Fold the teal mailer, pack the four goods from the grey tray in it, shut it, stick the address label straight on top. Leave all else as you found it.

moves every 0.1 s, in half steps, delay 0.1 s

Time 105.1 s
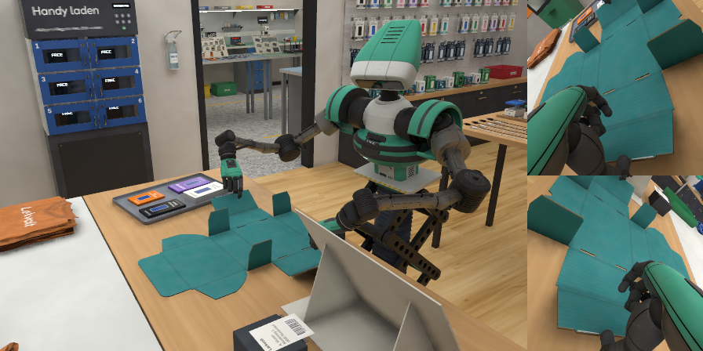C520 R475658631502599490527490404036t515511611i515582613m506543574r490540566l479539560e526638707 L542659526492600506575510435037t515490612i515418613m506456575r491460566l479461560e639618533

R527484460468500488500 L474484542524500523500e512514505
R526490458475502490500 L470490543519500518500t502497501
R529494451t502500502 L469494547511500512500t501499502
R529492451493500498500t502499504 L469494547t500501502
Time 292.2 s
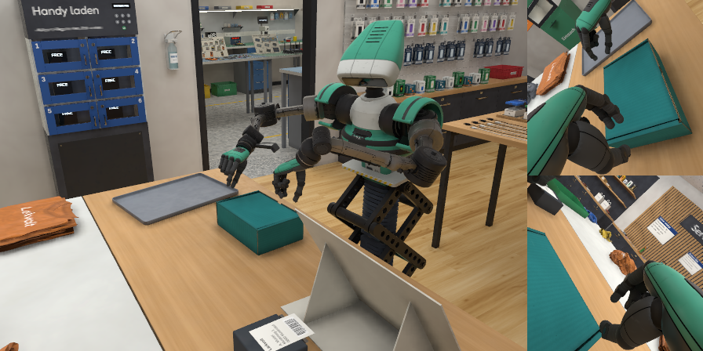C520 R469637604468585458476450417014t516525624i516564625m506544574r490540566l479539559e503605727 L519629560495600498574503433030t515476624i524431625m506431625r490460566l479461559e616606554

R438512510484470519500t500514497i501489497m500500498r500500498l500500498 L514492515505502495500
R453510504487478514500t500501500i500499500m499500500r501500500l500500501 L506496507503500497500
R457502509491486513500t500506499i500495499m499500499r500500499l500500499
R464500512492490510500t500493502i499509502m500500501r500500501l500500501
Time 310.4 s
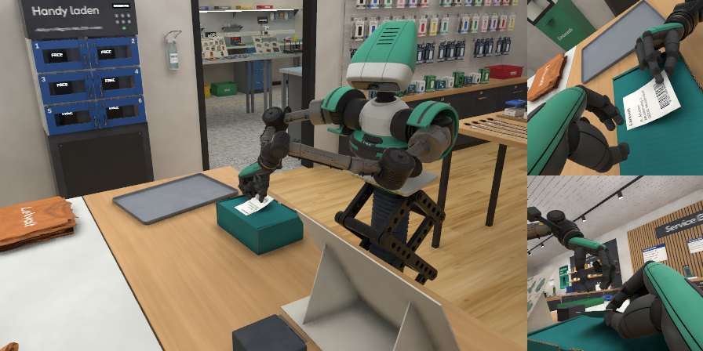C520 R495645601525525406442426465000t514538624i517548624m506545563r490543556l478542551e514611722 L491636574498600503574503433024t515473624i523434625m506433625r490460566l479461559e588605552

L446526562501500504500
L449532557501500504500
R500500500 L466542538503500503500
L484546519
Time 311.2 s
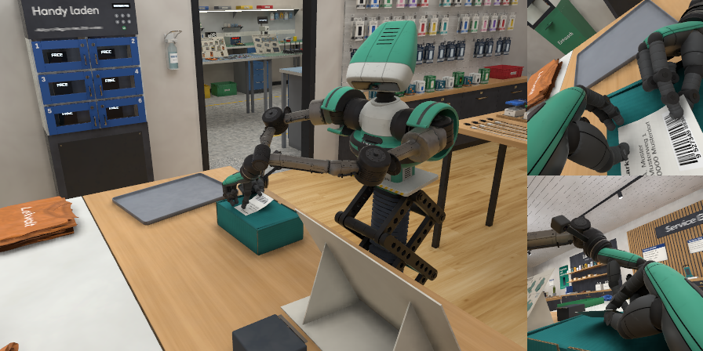C520 R495645600525525406442426465000t514538624i517548624m506545563r490543556l478542551e514611722 L479648587496600505574507433024t515473624i523434625m506433625r490460566l479461559e580608563

L502516499
L502516499500500500500
hold
Lt500501501
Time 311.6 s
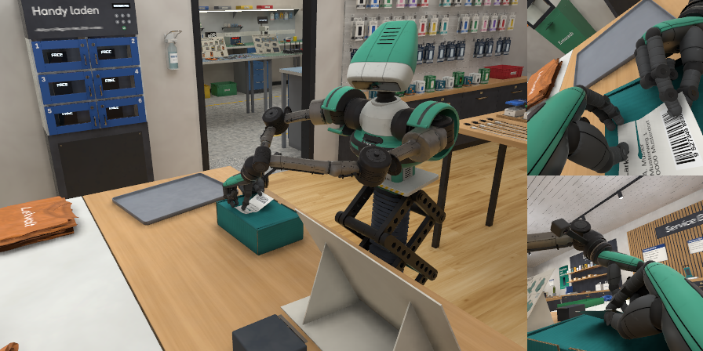C520 R495645600525525406442426465000t514538624i517548624m506545563r490543556l478542551e514611722 L479649587495600505574507433023t515472624i523434625m506433625r490460566l479461559e580609563

hold
L500514500
L500512500
L500510500
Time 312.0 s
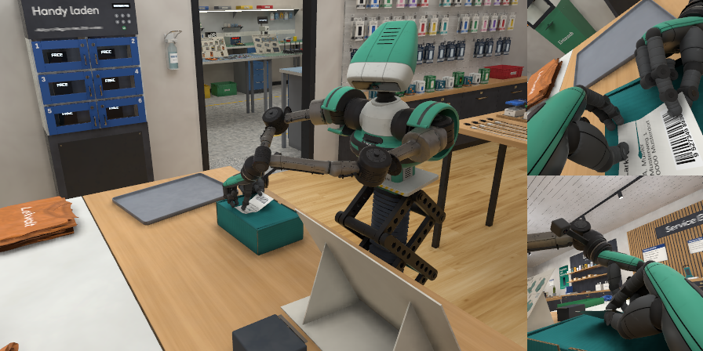C520 R495645600525525406442426465000t514538624i517548624m506545563r490543556l478542551e514611722 L479649587495600504574506433023t515472624i523434625m506433625r490460566l479461559e580609563

hold
Lt501502501
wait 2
Rt503504499i501497499
Rt499500500i500499500
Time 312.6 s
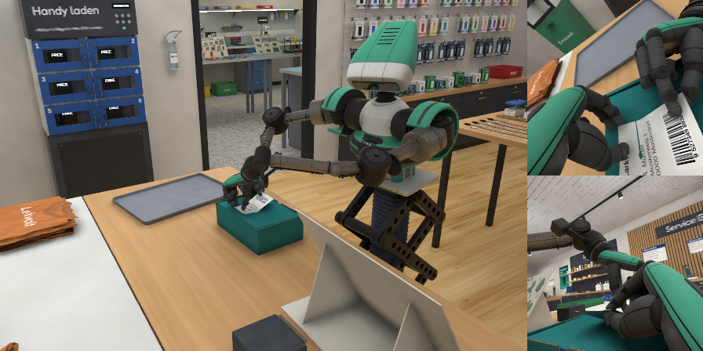C520 R495645600525525406442426465000t514538624i517548624m506545563r490543556l478542551e514611722 L479649587495600505574507433023t515472625i523434625m506433625r490460566l479461559e580608563

Rt500499500i500501500
Rt500498500i499502500
Rt501498500i500503500
Rt501497500i500504500
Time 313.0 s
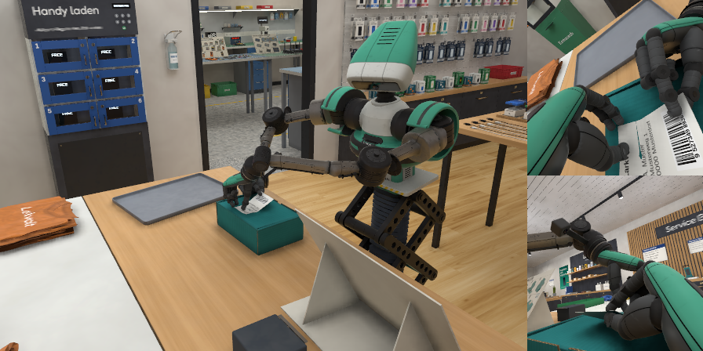C520 R495645600525525406442426465000t513536625i517549624m506545563r490543556l478542551e514611722 L479649587495600505574507433023t515472625i523434625m506433625r490460566l479461559e580609563

Rt502495500i499508501m500500502r500500503l501498502
Rt502495500i498508501m500499507r500499504l500499503 Lt501502500
Rt503496500i499507501m500500505r501497504l501498505
Rm500500502r500499505l500499504 Lt501503500
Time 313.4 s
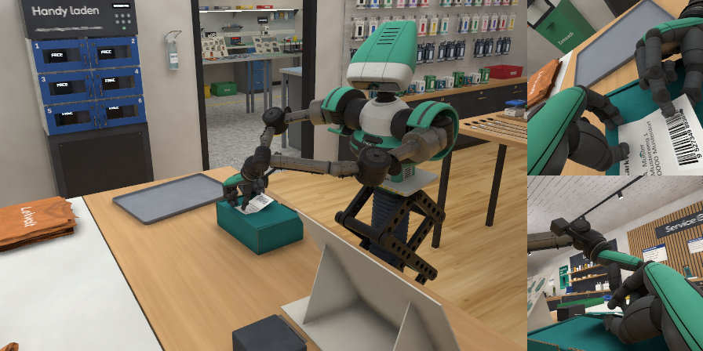C520 R495645600525525406442426465004t513532624i516557625m506544566r490542559l478541553e514611722 L479649587495600505574507433023t515472624i523434625m506433625r490460566l479461559e580608563

R500498506t504496499i500504500m500500502r500499505
R500492516r500500504l500500502
R497488530t504496500i499503500m500500502
R494484541m500500502r500500502l501500502 Lt498503501
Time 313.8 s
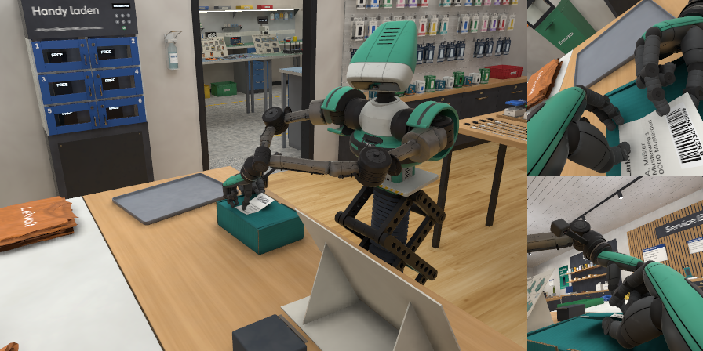C520 R495644602525525406443426465010t514528624i516562625m506544570r490540565l478540558e514610724 L479649588495600505574507433024t518472624i523434625m506433625r490460566l479461559e580609563

R491482552t504499500m500500502r500500501
R488476565t504500500m500500502 Lt496503501
R485472570t503501500m500500502 Lt496503501
R484470564t501502501l500499501
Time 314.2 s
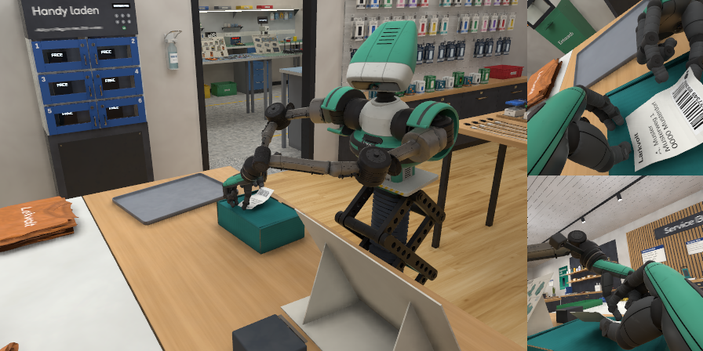C520 R493640613525525406442426465012t517526624i515563625m506544573r490540566l479540559e519606734 L479649588495600505574507433024t517472624i523434625m506433625r490460566l479461559e580609563

R487478545t500502501 Lt497503501
R491490523 L499510496t497502501
Rt499501500
Rt498501500
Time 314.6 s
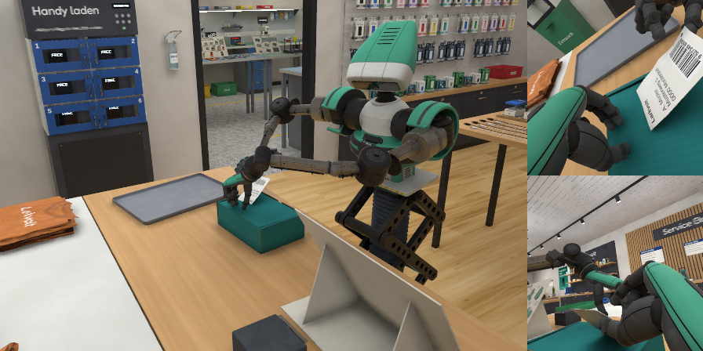C520 R491637621525524406442426465011t518528625i515563625m507544574r490540566l479539560e522603738 L479649588495600505574507433023t516472625i523434625m506433625r490460566l479461559e580609563

Rt498501500 Lt496503500
Rt498501500
hold
R497500497 Lt495503500
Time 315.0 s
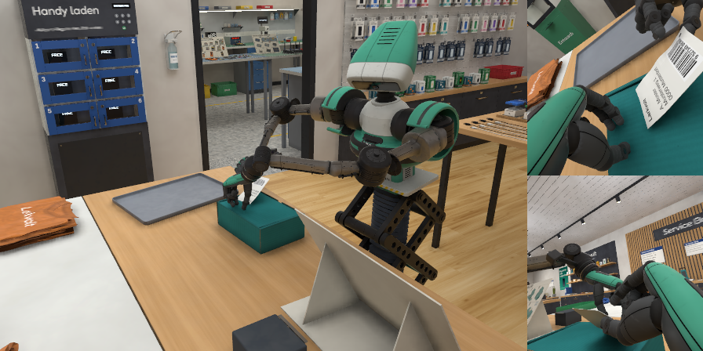C520 R491637621525524406442426465010t516529625i515563625m507544574r490540566l479539560e522603738 L479649588495600505574507433024t516472625i523434625m506433625r490460566l479461559e580609563

R497502497
hold
Rt499500499 Lt495503500
hold
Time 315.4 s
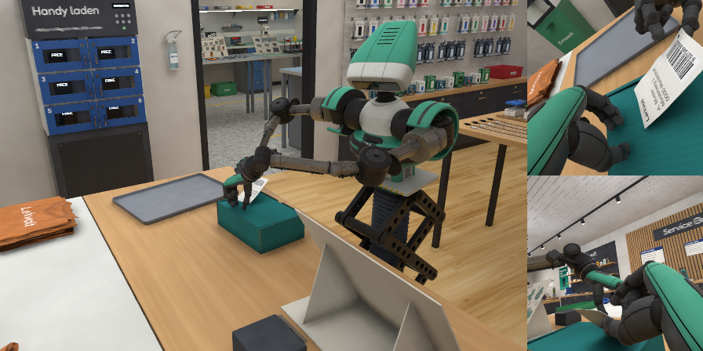C520 R491637621525524406442426465009t515529625i515563625m507544574r490540566l479539560e522604738 L479649588495600505574507433024t516473624i523434625m506433625r490460566l479461559e580609563

hold
Lt494503500
hold
R499496496506502507500t501499500 L498498494
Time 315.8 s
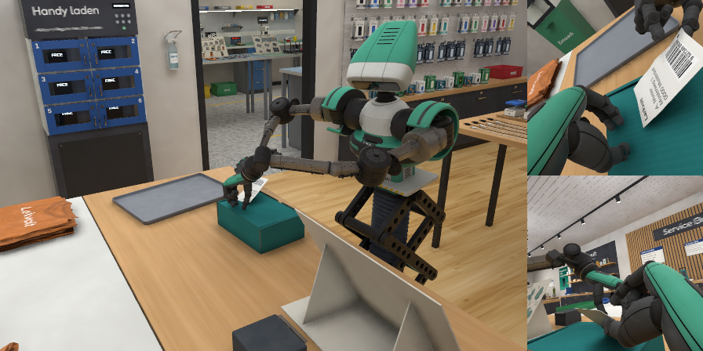C520 R491637621525524406442426465009t514529624i515563625m507544574r490540566l479539560e522604738 L479649588495600505574507433024t516473624i523434625m506433625r490460566l479461559e580609563

R500488494512508515500 L498478494
R500480485513510517500t501500501 L501454496
R501478479509508510500 L507436496t503499500
R500478467 L520438482498498499500t504498500
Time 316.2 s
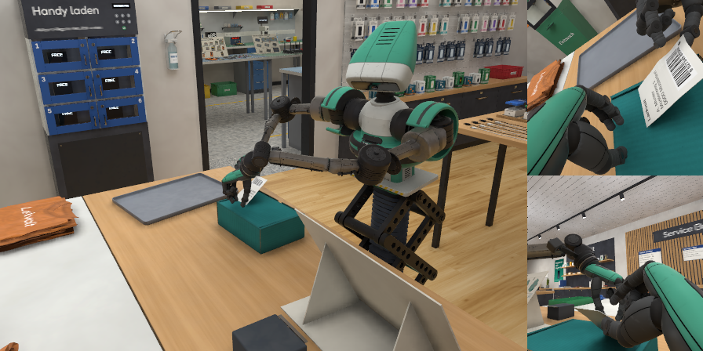C520 R491634618518533407447424463010t515529625i515563625m507544574r490540566l479539560e523602739 L479642587495600505574507433027t511475624i523434625m506433625r490460566l479461559e580605562

R500482452e478500473 L540454463t504497500
R499490440e471506460 L554472445497498497500t502498500
R501496434e469510454 L560484437
R503506439e471512452 L562488438499498496500
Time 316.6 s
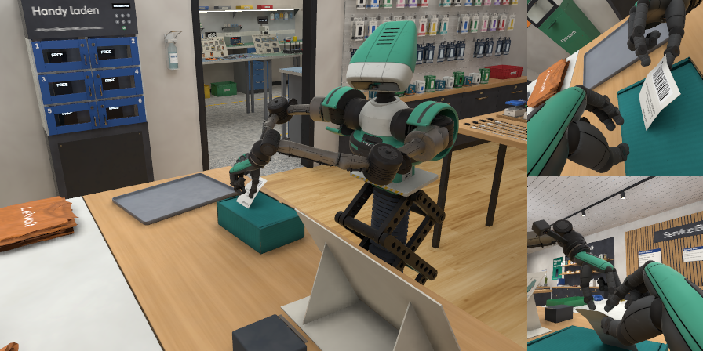C520 R490632607518533407447424462010t515529625i515563625m507544574r490540566l479539560e518603732 L489635577496600503575504434024t515473624i523434625m506433625r490460566l479461559e588605552

R504514453e479516460 L562490438499498496500
R505522472e486514471 L556492446
R510528489 L544492455497500497500
R511532501 L528496474
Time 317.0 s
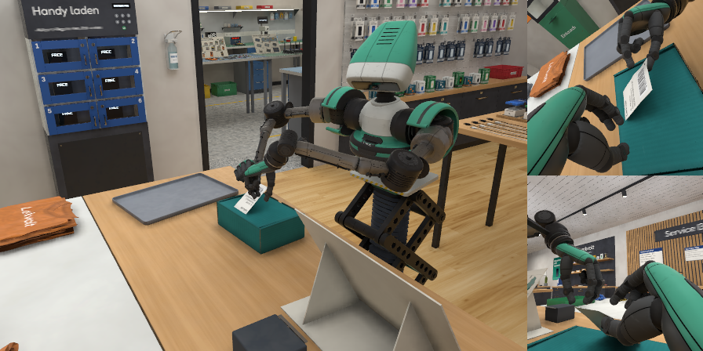C520 R492636600518534407447424462010t515529625i515563625m507544574r490540566l479539560e515606726 L500633566498600501576502435024t515473624i523434625m506433625r490460566l479461559e598606543

R513530509t500499499 L513498488499500498500
R513526511 L503500497
R513522509 L500500500
R510516506
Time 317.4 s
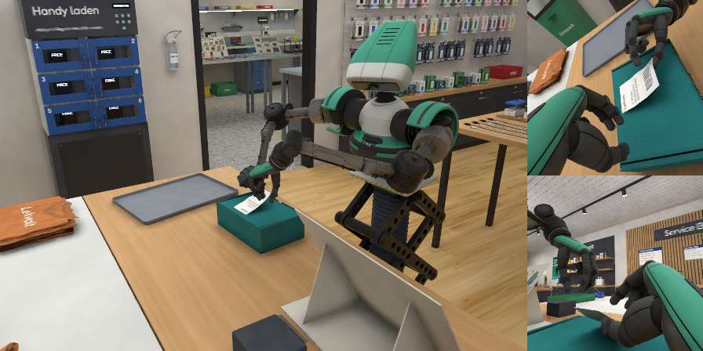C520 R494641602517534407447424462010t515529624i515563625m507544574r490540566l479539560e515607726 L501633565499600501576502435024t515473624i523434625m506433625r490460566l479461559e599606542

R505508503
hold
hold
Rt500501501
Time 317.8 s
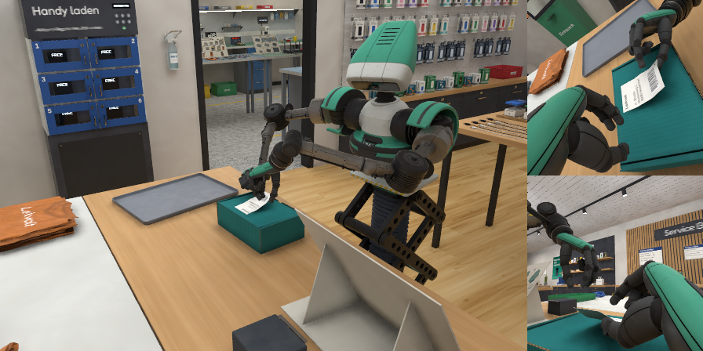C520 R495643602518534407447424462011t515528624i515563625m507544574r490540566l479539560e515608727 L501633565499600501576502435024t515473624i523434625m506433625r490460566l479461559e599605542

hold
hold
hold
R502498501
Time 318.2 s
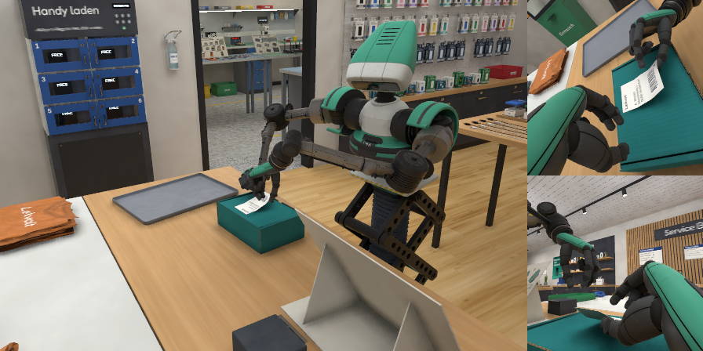C520 R495643602518534407447424462010t515529625i515563625m507544574r490540566l479539560e515608727 L501633565499600501576502435024t515473624i523434625m506433625r490460566l479461559e599605542

hold
hold
hold
R500502500 L484504517501492502500
R501504498502498501500 L467508533501486502500
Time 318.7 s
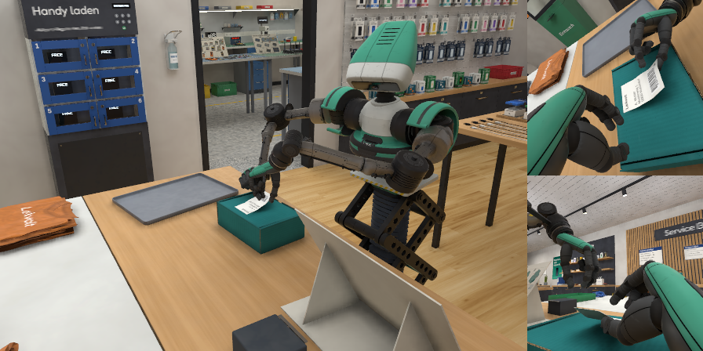C520 R495642602518534407447424462010t515529625i515563625m507544574r490540566l479539560e515608727 L501633565499600501576502435024t515473624i523434625m506433625r490460566l479461559e598606543

R501506498504496501500 L453512549502480501500
R500506500506496498500t500500499 L446514555503478503500
R500506500506498498500 L443518558501476504500
R502504499504498499500 L443520558501476504500
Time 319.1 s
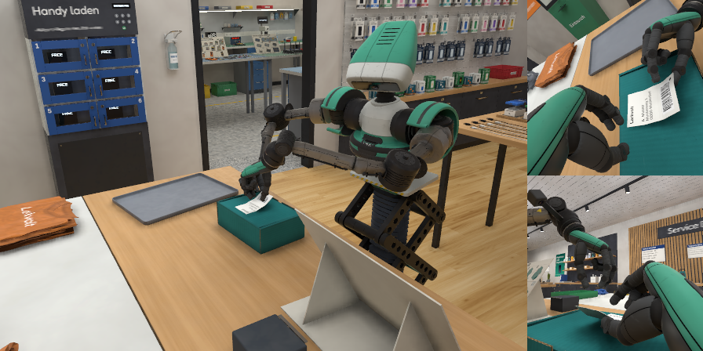C520 R495644602519536409448425459009t515529625i515563625m507544574r490540566l479539560e515608726 L493635573498600502583503445024t515473624i523434625m506433625r490460566l479461559e594606547

L445528558501476504500
R500502500502500499500 L450538554501476504500e467540548
R500500500 L467544540501480504500e476584560
L483548521501482504500e490598558
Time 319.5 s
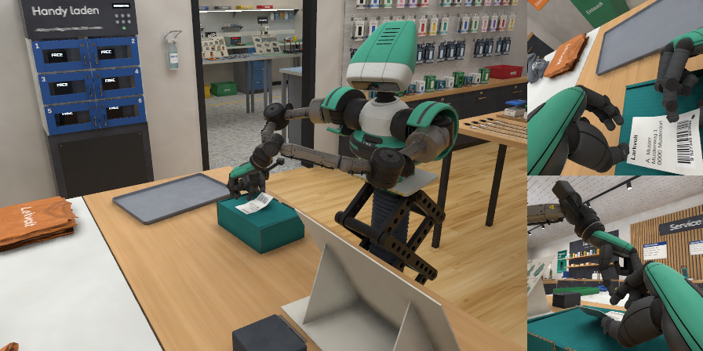C520 R495645602520538410448426457010t515529624i515563625m507544574r490540566l479539560e515607727 L481642586495600502592505461024t515473624i523434625m506433625r490460566l479461559e585613558

Rt499499501 L495538503e501566537
L499528498
L501520498
L502518499
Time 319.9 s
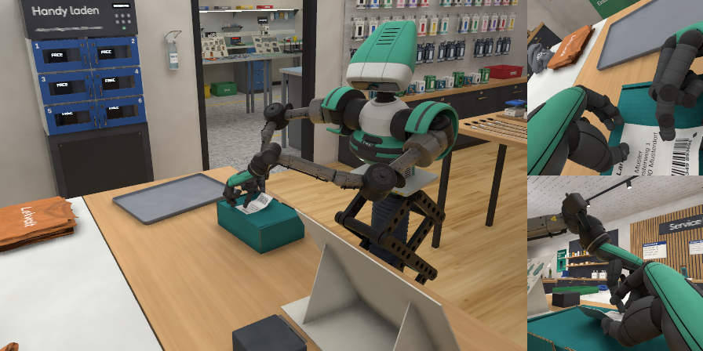C520 R495644602520538410448426457010t514528625i515563625m507544574r490540566l479539560e515607727 L479649587493600503594507466024t515473624i523434625m506433625r490460566l479461559e585622563

L502518499
Rt501501500 L499522498
hold
Lt501501501
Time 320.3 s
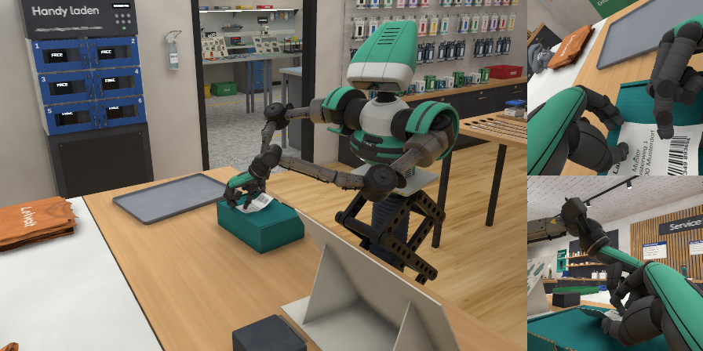C520 R496644602520538410448426457010t514529625i515563625m507544574r490540566l479539560e515607726 L480649588493600502594508466023t514472624i523434625m506433625r490460566l479461559e585622563

hold
hold
Lt501502501
hold
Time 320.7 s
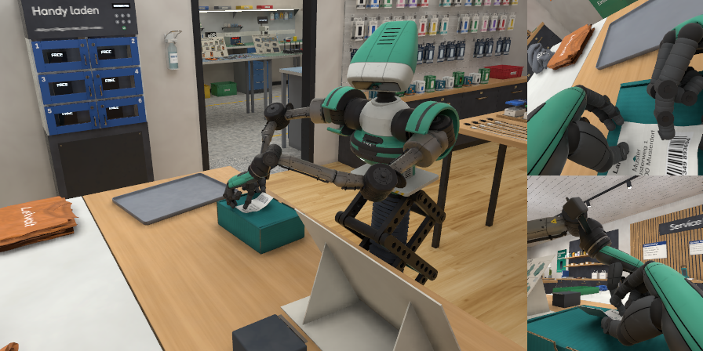C520 R496644602520538410448426457009t515529625i515563625m507544574r490540566l479539560e515607726 L480649587493600502594507466023t515472624i523434625m506433625r490460566l479461559e585622563

R494502500
hold
Rt501499499
Lt501503501
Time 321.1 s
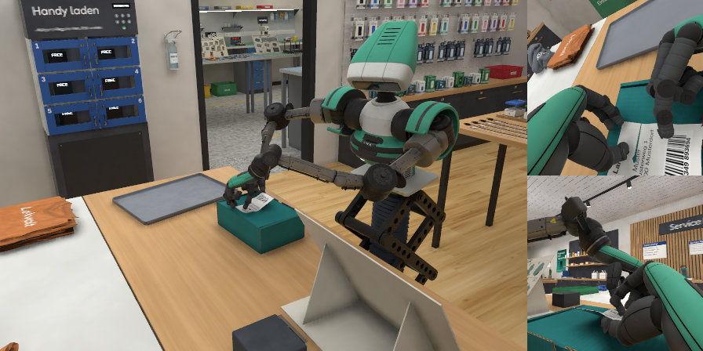C520 R495644602520538410448426457010t515529625i515563625m507544574r490540566l479539560e515607726 L480649587493600502594507466023t515472624i523434625m506433625r490460566l479461559e585622563

R498500499
R498500499
R498500499507500496500 Lt501503501
R495500495522502490500
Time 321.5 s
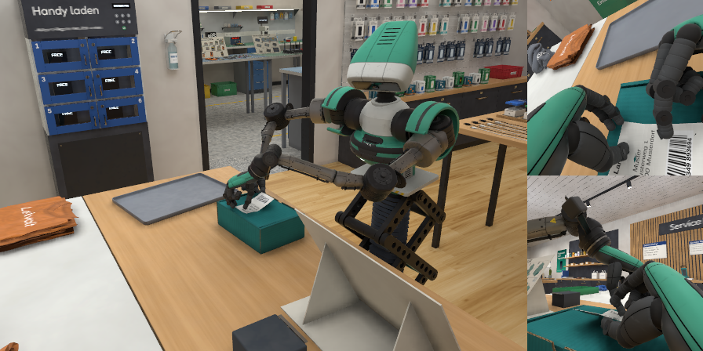C520 R495644602520538410448426457010t515529624i515563625m507544574r490540566l479539560e515607727 L480649587493600502594507466023t515472624i523434625m506433625r490460566l479461559e585622563

R494500493533502485500t500500501
R494500493537504484500
R493502496534506487500
R495502495526504489500t500501500 Lt502503502
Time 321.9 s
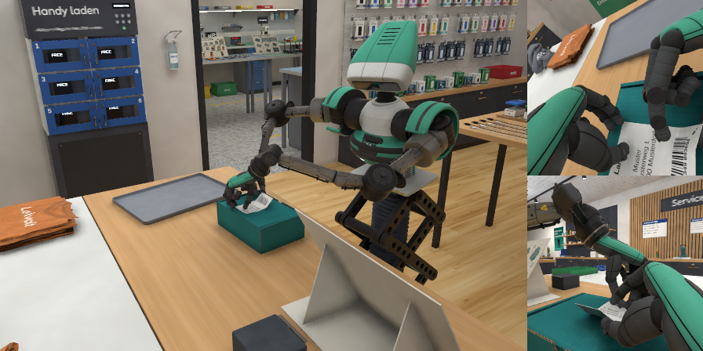C520 R495645601523552418441440446010t515528624i515563625m507544574r490540566l479539560e516604729 L480649587493600502594507466023t515472624i523434625m506433625r490460566l479461559e585622563

R495504497520504491500e500494500
R497502495519504493500e495478495
R500500494519502493500t500501500 Lt502504501
R500500494521502493500
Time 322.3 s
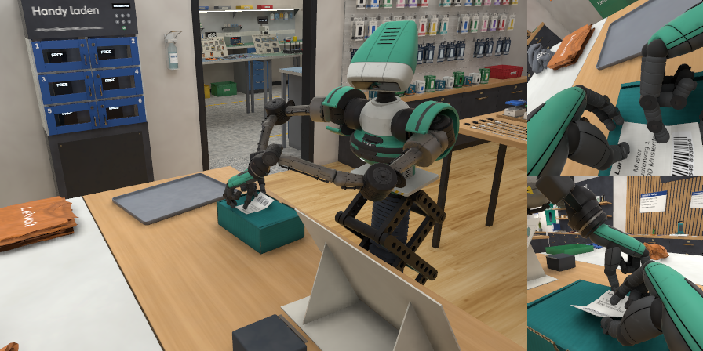C520 R495646601524563426436453439010t515529624i515563625m507544574r490540566l479539560e516602729 L479649587493600502594507466023t515472625i523434625m506433625r490460566l479461559e585622563

R497502497521504493500
R492504500523508492500 Lt502504500
R492506502523508492500
R492504502521506493500
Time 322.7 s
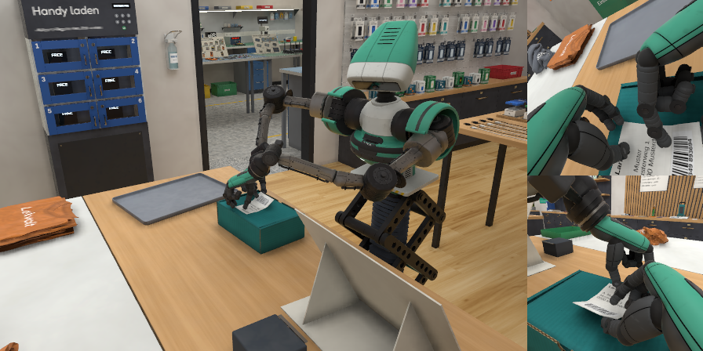C520 R495646601526572436432467435009t516530624i515563625m507544574r490540566l479539560e512581720 L479649587493600502594507466023t515472624i523434625m506433625r490460566l479461559e585622563

Lt501504501
R496502501
hold
hold
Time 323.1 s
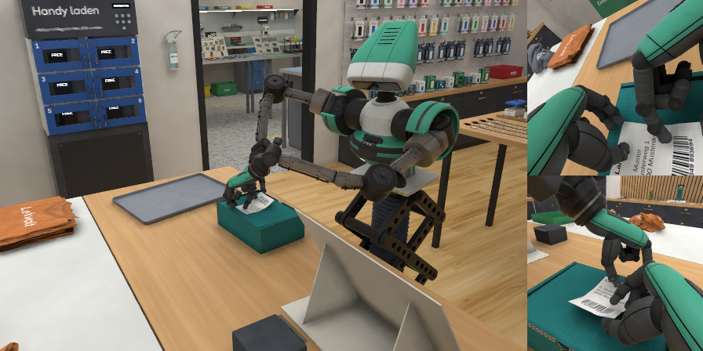C520 R495647601527576441429474434009t516530624i515563625m507544574r490540566l479539560e512576718 L479649587493600502594507466024t515472624i523434625m506433625r490460566l479461559e585622563

Lt502504501
hold
hold
R499502496
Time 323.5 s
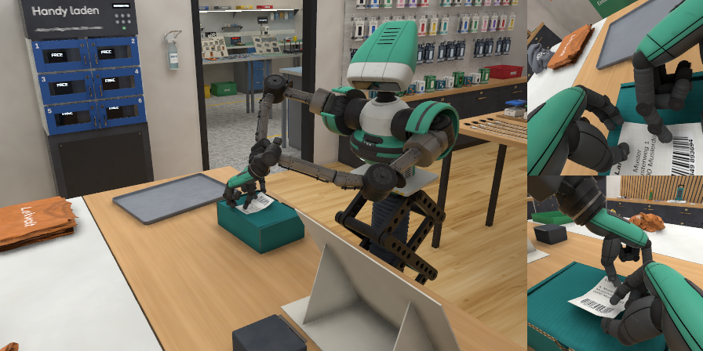C520 R495647601527576441430473434009t516530624i515563625m507544574r490540566l479539560e512576718 L479649587493600502594507466024t515473624i523434625m506433625r490460566l479461559e585622563

hold
hold
hold
R498500501
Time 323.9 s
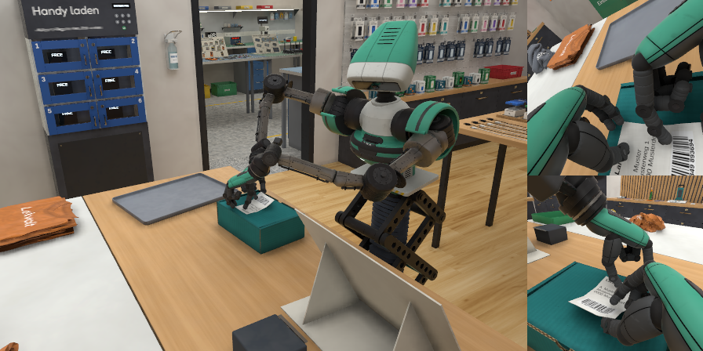C520 R495647601527576441430473434009t516530624i515563625m507544574r490540566l479539560e512576717 L479649587493600502594507466024t515473624i523434625m506433625r490460566l479461559e585622563

R501500504 Lt501505502
R504502507
R504502507 L502522499
R503502510e504498509
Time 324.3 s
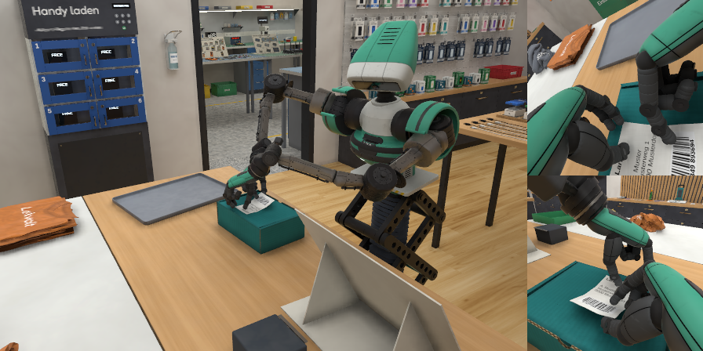C520 R496647602527576441430473434009t516530624i515563625m507544574r490540566l479539560e513576718 L479649587493600502594507466024t515472625i523434625m506433625r490460566l479461559e585622563

R503500510e505500511 Lt502505501
R504498509e505508519
R504496507e505510519
R504494507e505502513
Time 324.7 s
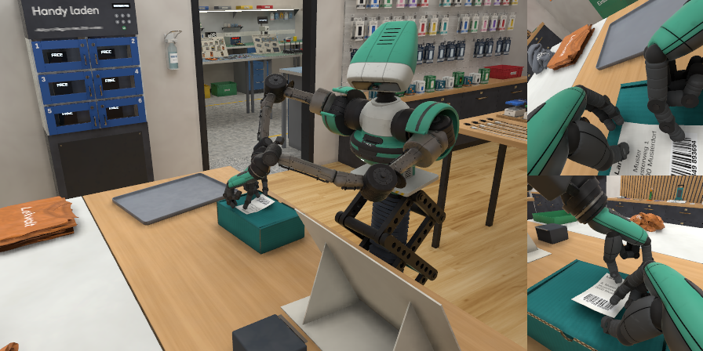C520 R497646604527576440430473434009t516530624i515563625m507544574r490540566l479539560e514576721 L479649587493600502594507466023t515472625i523434625m506433625r490460566l479461559e585621563

R503498505e504500507
Re503498503 Lt503506501
hold
hold
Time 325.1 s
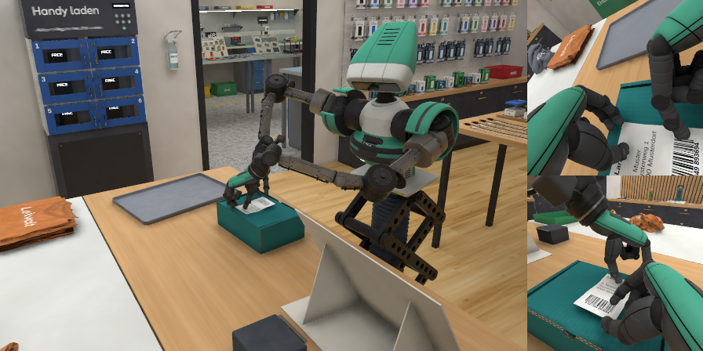C520 R498645605527576441430473434009t516530624i515563625m507544574r490540566l479539560e514576722 L480649588493600502594507466023t514472624i523434625m506433625r490460566l479461559e585622563

Lt503506501
hold
hold
R496502501 Lt503506501
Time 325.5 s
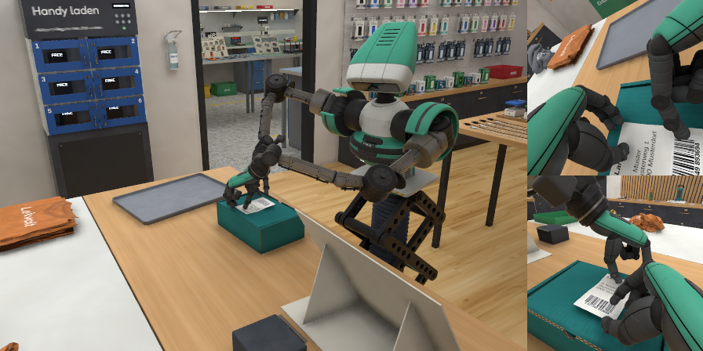C520 R498645605527576441430473434009t516530624i515563625m507544574r490540566l479539560e514576722 L480649588493600502594507466024t515472624i523434625m506433625r490460566l479461559e585622563

hold
R496502501500502500500
hold
hold
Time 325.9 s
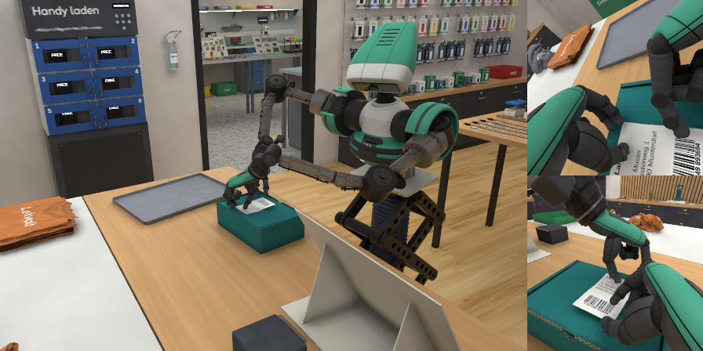C520 R497645605527576440429473435009t516530624i515563625m507544574r490540566l479539560e514577723 L479649588493600502594507466024t515473624i523434625m506433625r490460566l479461559e585622563

hold
hold
hold
hold
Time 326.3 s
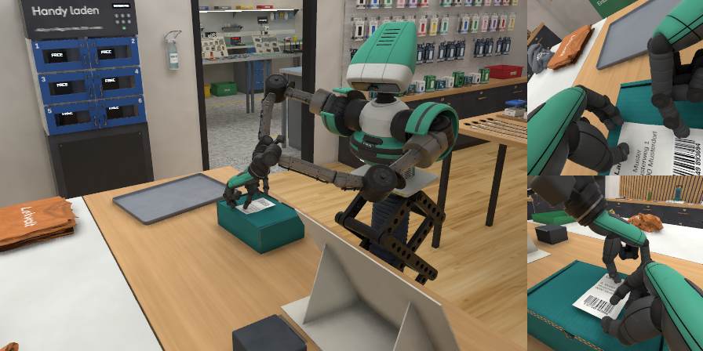C520 R497645605526576440429473435009t516530624i515563625m507544574r490540566l479539560e514577723 L480649588493600502594507466024t515473624i523434625m506433625r490460566l479461559e585622563

hold
R500498500494496502500 L501520498
R501494502486496504500 L501518498
R499492504481496505500 Lt503506502
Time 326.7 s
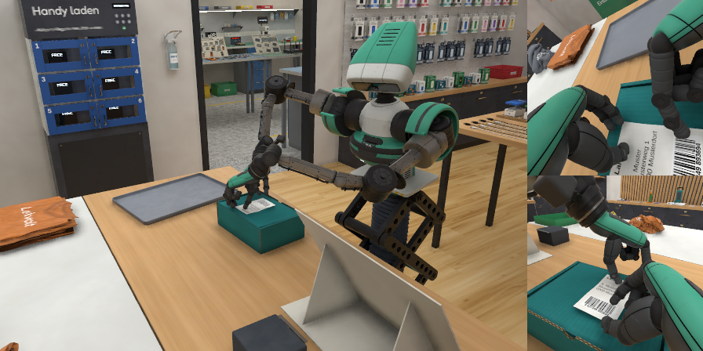C520 R498645605527574438431470435009t516530624i515563625m507544574r490540566l479539560e515581726 L480649587493600502594507466024t515472624i523434625m506433625r490460566l479461559e585622563

R501490504481494505500 L500514500t503507502
R500492506481494505500
R496494509485498506500 L502514499
R494498508e510526514
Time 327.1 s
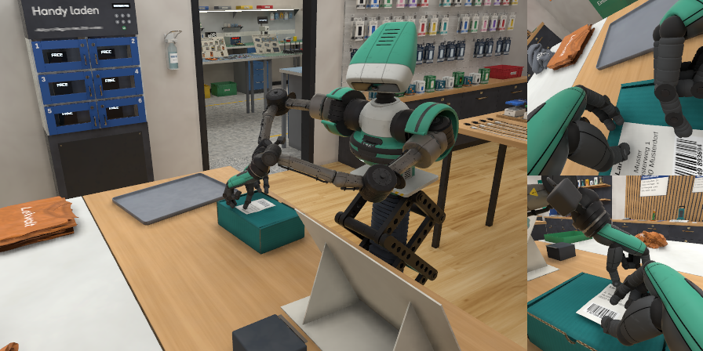C520 R497643606526567430434459437009t516530624i515563625m507544574r490540566l479539560e518596733 L479649587493600502594507466024t515473625i523434625m506433625r490460566l479461559e585622563

Re503498503
Re497486495
Rt500499500i500501500e497486495
R504498499494496500500t500493500i500507500e501506502 Lt502505501
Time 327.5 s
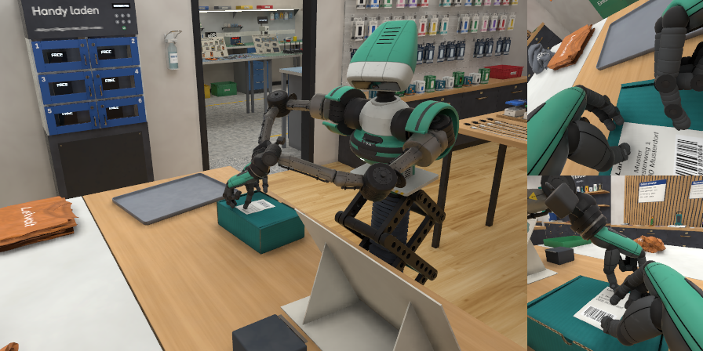C520 R497643606525566429434458437009t516530624i515564625m507544574r490540566l479539560e518594733 L479649587493600502594507466024t516473625i523434625m506433625r490460566l479461559e585622563

R502490506486496504500t500488500i500512500e512534515 L504514501
R495492514485498506500t500484500i500516500e521544525
R494488516483498506500t500483500i500517500e521536525 L507514502
R498488515483498506500t500486500i500514500 L507514502t502506501e507514504
